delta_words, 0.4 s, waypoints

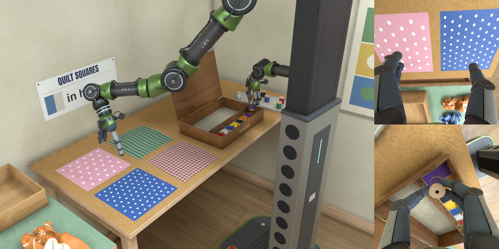R 330 860 1820, -1 100 -2, 38 -1 -93, 22, tips 0 -21 145, 12 18 147, -12 19 147. L -348 798 1307, 0 100 0, 67 0 -74, 126, tips 0 75 145, 12 -74 147, -12 -74 147. Base. Camera 965, -2 48 88, 100 4 0

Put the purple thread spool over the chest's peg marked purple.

R down 15 tipaway 0 close 14t500511497i500492497m500490497 L right 0 tipaway 0
